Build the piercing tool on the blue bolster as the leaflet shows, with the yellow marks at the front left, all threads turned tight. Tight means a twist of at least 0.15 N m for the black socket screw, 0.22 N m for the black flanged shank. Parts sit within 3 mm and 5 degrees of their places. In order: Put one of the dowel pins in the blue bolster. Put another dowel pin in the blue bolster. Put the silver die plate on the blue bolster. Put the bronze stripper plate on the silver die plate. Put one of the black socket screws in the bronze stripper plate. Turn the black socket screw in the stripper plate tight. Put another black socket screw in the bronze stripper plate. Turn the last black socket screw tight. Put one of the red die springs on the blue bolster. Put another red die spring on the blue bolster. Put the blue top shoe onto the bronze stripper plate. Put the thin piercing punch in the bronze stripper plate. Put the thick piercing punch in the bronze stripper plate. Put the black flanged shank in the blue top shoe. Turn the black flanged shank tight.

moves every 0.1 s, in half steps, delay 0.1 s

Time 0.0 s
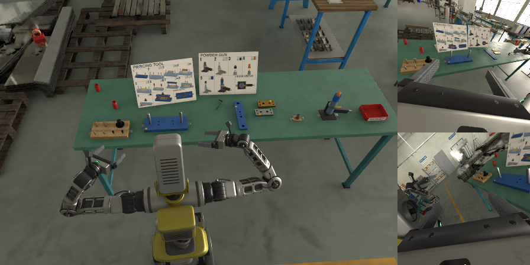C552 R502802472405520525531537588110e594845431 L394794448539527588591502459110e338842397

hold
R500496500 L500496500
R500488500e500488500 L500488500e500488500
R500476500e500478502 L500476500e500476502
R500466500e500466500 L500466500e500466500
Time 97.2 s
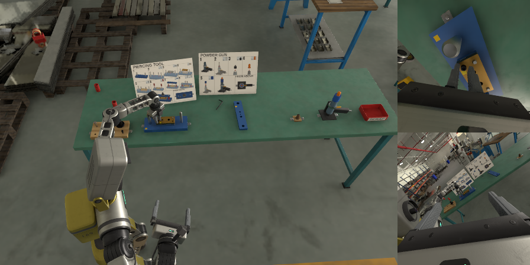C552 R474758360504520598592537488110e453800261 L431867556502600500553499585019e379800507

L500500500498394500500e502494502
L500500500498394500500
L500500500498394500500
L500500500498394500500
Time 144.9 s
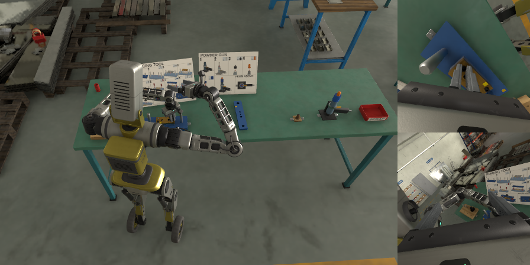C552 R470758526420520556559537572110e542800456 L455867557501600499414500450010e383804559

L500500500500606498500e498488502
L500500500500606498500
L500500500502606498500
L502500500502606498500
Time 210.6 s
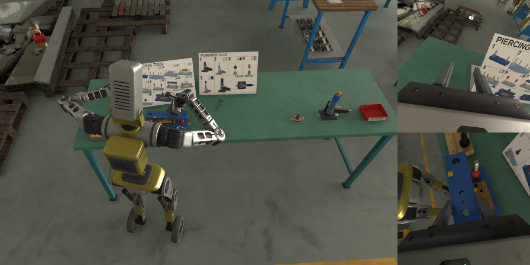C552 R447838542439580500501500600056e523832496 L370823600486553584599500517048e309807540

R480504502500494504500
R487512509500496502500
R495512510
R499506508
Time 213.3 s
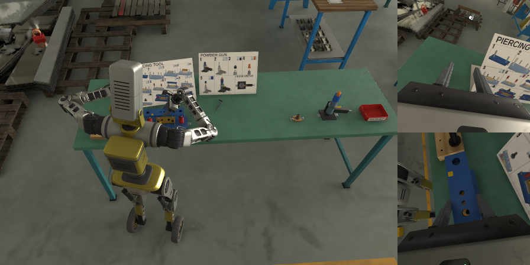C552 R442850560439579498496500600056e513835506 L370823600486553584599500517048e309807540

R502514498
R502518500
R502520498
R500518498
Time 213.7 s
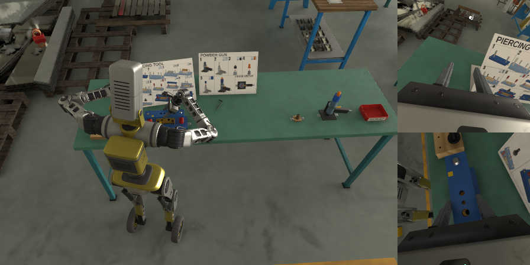C552 R442855560439579498496500600056e513836504 L370823600486553584599500517048e309807540

R502512500
R502504500
hold
hold
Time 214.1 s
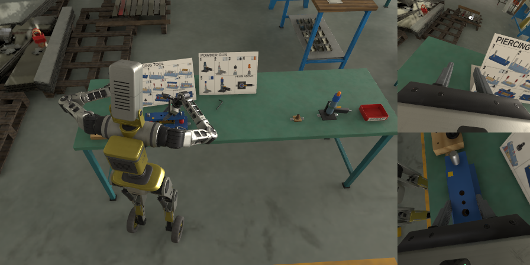C552 R442859560438579498496499600056e512838503 L370822600486553584599500517048e309807540

R498502498500500500516
R498500498
R500502498
hold
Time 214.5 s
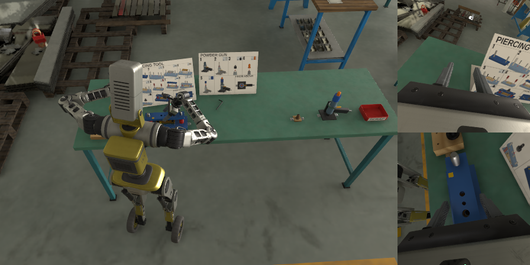C552 R441859560438579498496499600072e512838503 L370822600486553584599500517048e309807540

hold
hold
hold
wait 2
R500480500e498500504
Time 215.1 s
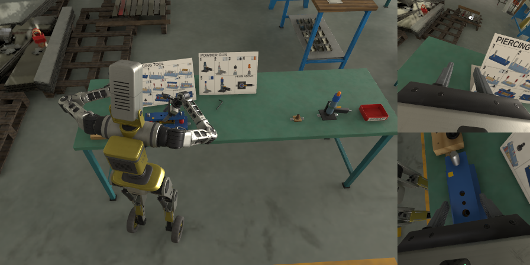C552 R442859560438579498496499600072e512838503 L370823600486553584599500517048e309807540

R500460500
R500446502
R499442508502504502500
R496456518502512504500
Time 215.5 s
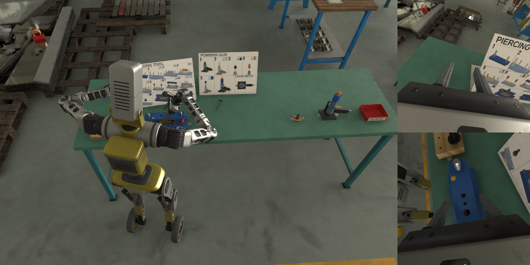C552 R442852560439579498496499600072e512836505 L370822600486553584599500517048e309807540

R493474529504520504468
R492486543506528505500
R491490553505532507500
R491490557505536509500
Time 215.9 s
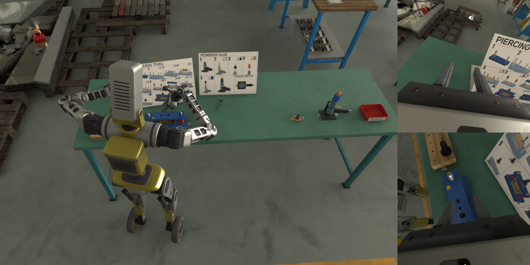C552 R440845566437577509510497599040e512834508 L370822600486553584599500517048e309807540

R492490560507538509500
R493490558507538509500
R493492558507536509500
R493492558507536507500
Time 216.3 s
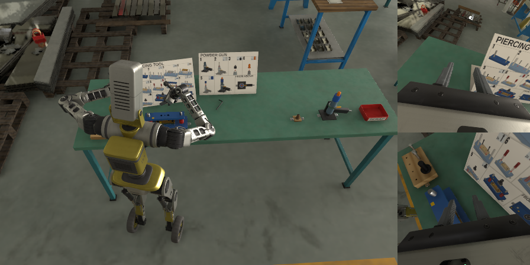C552 R439843579437572529537494593040e509836509 L370822600486553584599500517048e309807540

R493490558507538507500e473512510
R495490558507538509500
R495490558507536509500
R497490556507536507500
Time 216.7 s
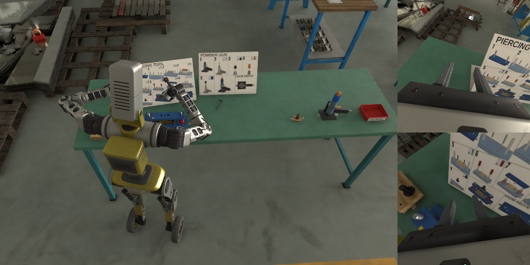C552 R437841592444567550561493579040e504838511 L370822600486553584599500517048e309807540

R497490556507538507500
R495490556507538509500
R495490556507536509500
R497490554507536507500
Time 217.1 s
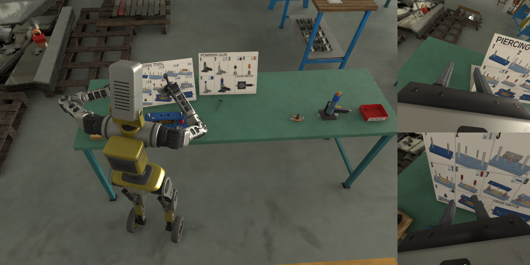C552 R436839604457561567581494558040e497839515 L370822600486553584599500517048e309807540

R497490554507538507500
R497492554507538507500
R497492552507536507500
R498490544505530507500e491466529
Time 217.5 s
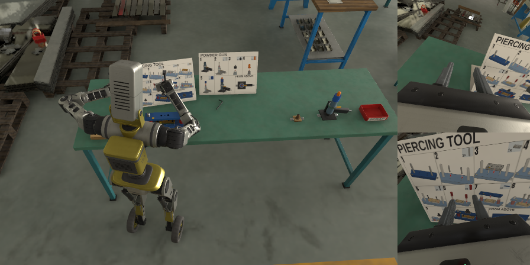C552 R436837616474555579594496534040e487839519 L370822600486553584599500517048e309807540

R499492534505524507500e527440537
R504496524504518504500e529446529
R503500514502510502500e514466517
R501500506500504500500e505482509
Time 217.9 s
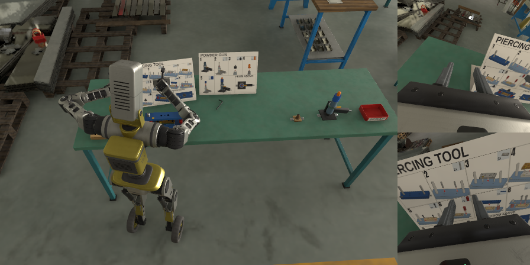C552 R436835624487551585599499515040e488830525 L370822600486553584599500517048e309807540

R500500502500502500500e502494502
R500500500
hold
hold
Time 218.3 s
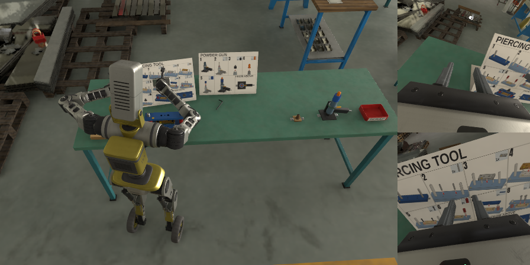C552 R436835625489551586599499513040e488827526 L370823600486553584599500517048e309807540

B496500506
B490500517
B483500531
R496498498 L496498498 B476499542
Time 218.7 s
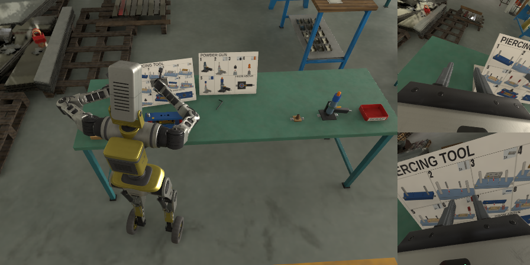C552 R430836623486551585599500516040e487827526 L365823596483553583598500520048e307807536

L496500498 B470498552
R498498498 B466498561
R498498498 B463498568
B460497573
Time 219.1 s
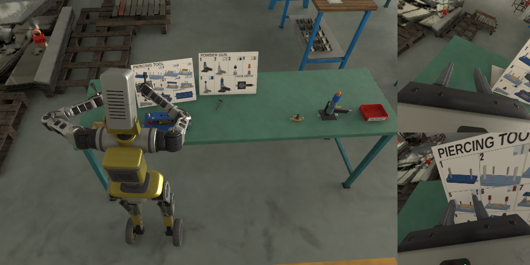C552 R401835610472551582595499533040e474827525 L342822573469553579593500536048e295807507

B458497576
R500498498 L500498498 B457497577
B458497575
B460497571
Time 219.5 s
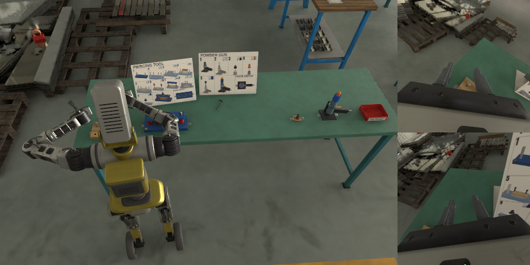C552 R365835585454551573585499553040e456827520 L316822535452553570582500557048e286807461

B463498566
B467498559
R502500502 B472499550
L502500502 B478499540
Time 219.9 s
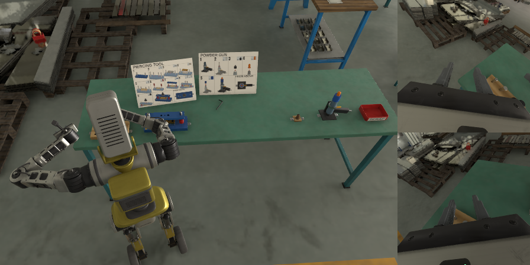C552 R341835559441551563573499568040e442827511 L302822500439553560570500571048e287807419

L502500504 B485500528
R502502502 B492500515
R504502504 L502502504
L502502504
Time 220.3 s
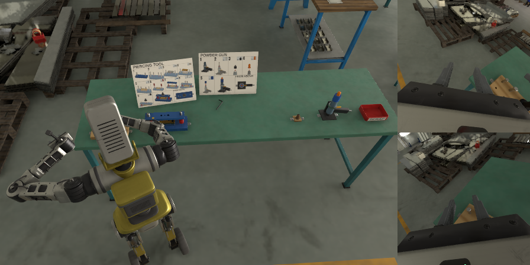C552 R333835548437550559568499574040e437827507 L299822487435553555565500576048e290807401

hold
R498500498
hold
hold
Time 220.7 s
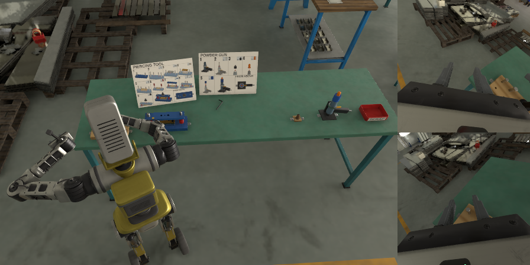C552 R334835548437551559568499574040e437827507 L299822488435553555565500576048e290808402

hold
R500518500e506500503
R500538498e512498505
R500562500e515490511
R498578502498500500500e513482515
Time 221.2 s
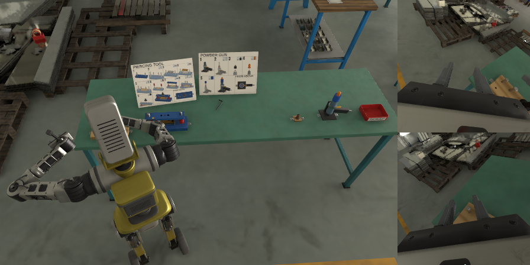C552 R334839548437551559568499574040e438827507 L299822487435553555565500576048e290807402

R493574505e501478512
R489560511e489478507
R487540509e486484503
R491524507e488494499
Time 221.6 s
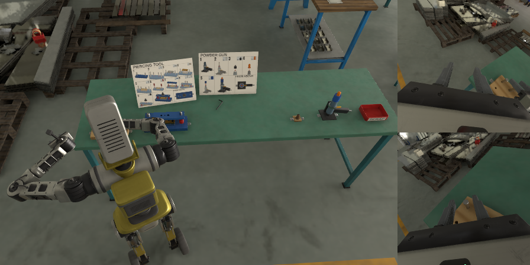C552 R332855549437551558568500574040e439823510 L299822487435553555565500576048e290807402

R496510504e494498497
hold
R500502500
hold
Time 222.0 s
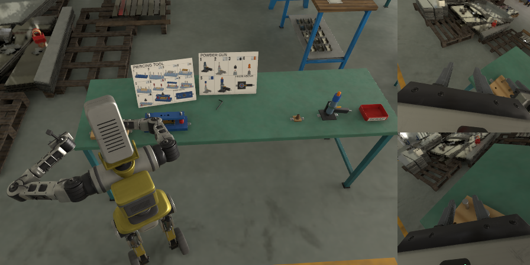C552 R331858551437551558568500574040e437822509 L299822487435553555565500576048e290807402

R498502500
R494508503500498500500
R489518509500498500491
R487526513
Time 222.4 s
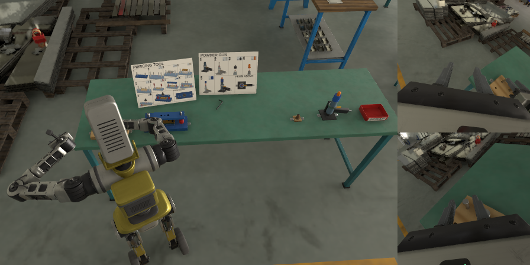C552 R330859551436551558567500574040e436822509 L299822487435553555565500576048e290807402

R485528515
R487522511
R491514507
hold
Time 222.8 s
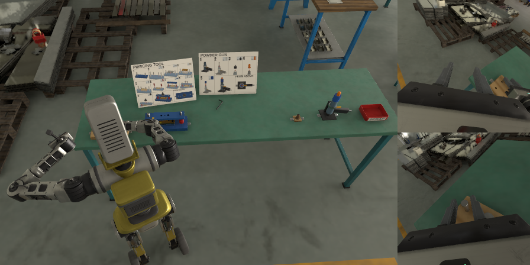C552 R327864554436551558567500574031e432824506 L299823487435553555565500576048e290807402

hold
R500500500
R500500500500500500469
R500500500
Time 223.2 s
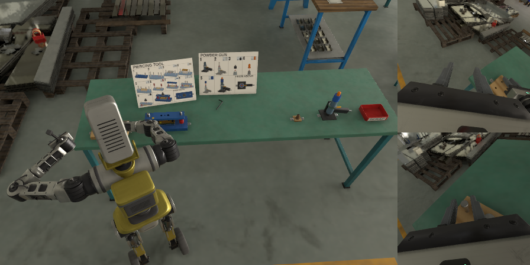C552 R327865554436551558567500574031e431824506 L299822487435553555565500576048e290807402

R500500500
hold
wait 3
R500484500
R500462500
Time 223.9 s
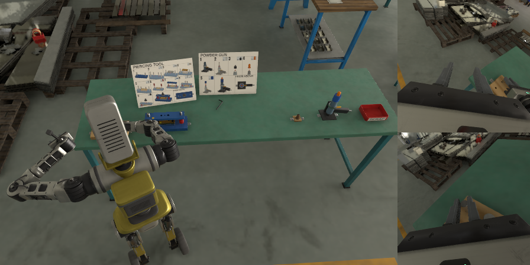C552 R327865554436551557567500574017e431824506 L299822487435553555565500576048e290807402

R500440500e506466521
R500428500
R500426500
R498434500
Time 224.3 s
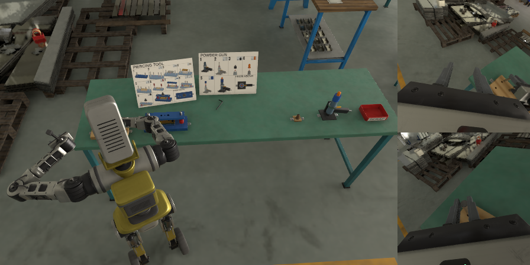C552 R327853554436551558567500574017e433818510 L299823487435553555565500576048e290807402

R500450502
R500468500
R500486500
hold
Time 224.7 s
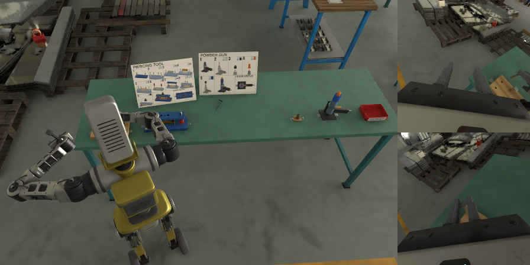C552 R327842554436551557567500574017e433813512 L299822487435553555565500576048e290807402

hold
hold
R503500494496496502500
R507498489491490505500
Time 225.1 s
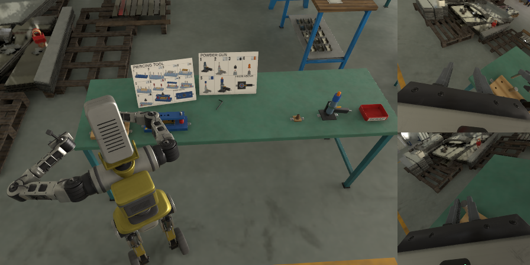C552 R327842554436551557567500575017e433813512 L299822487435553555565500576048e290807402

R516494481485482511500
R523490474481478514500
R527486472480476516500
R529480473480474520500
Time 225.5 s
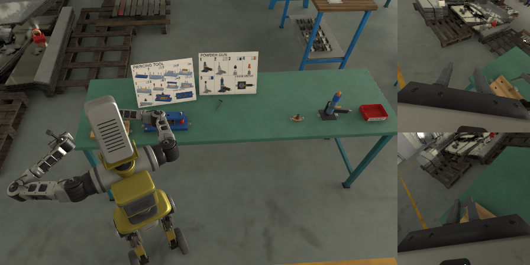C552 R330840549425551542556515582017e441813515 L299822487435553555565500576048e290807402

R532472477482476524500
R538462483483478527500
R545448494487484531500e571486511
R552434505493490535500
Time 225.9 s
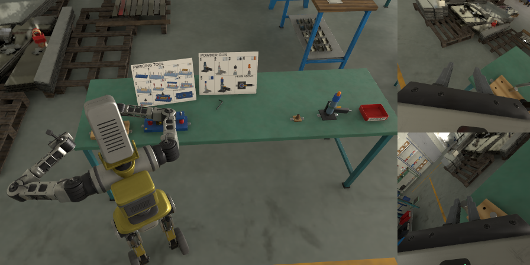C552 R338833545411540522536534587017e456813517 L299823487435553555565500576048e290807402

R563428516496498538500
R572428527499504536500
R579430536503510534500
R582434542505516533500
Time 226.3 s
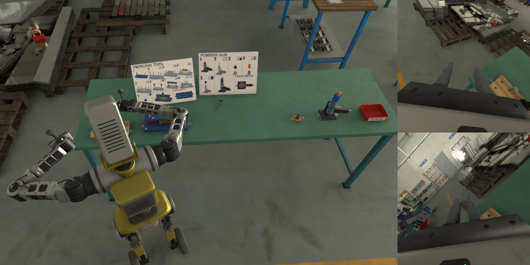C552 R352818549403515521526544586017e473812517 L299822487435553555565500576048e290808402

R586440544505522529500
R590448549506524523500
R596458551506528517500
R598464551507530513500e536556455
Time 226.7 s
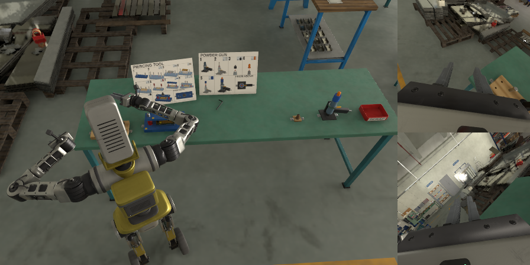C552 R372805559407495537531546583017e486821511 L299822487435553555565500576048e290808402

R602476552505534509500e532552455
R606482548504536504500
R608494544500536496500
R607506538499536490500
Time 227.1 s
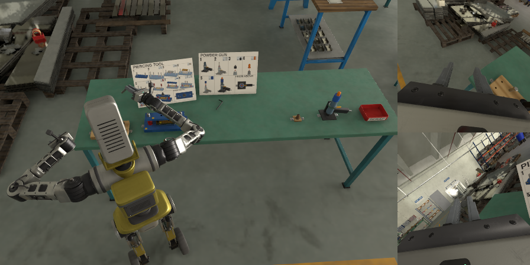C552 R395800569420489559549544575017e494831501 L299823487435553555565500576048e290808402

R602520528498532482500
R595530519496530478500e549492466
R584538508493524471500e553476473
R570544499491518467500e552468477
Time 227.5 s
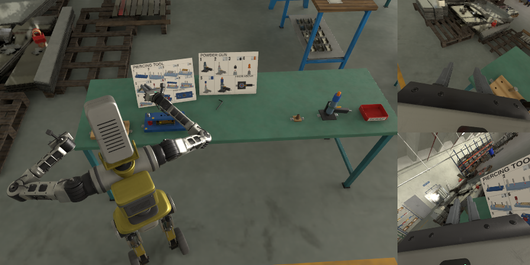C552 R417805574435501576571537560017e503833493 L299822487435553555565500576048e290808402

R557550487489512465500e552456481
R546554478487506465500e550448483
R539554472485502464500e546442484
R533554467485500464500e542440486
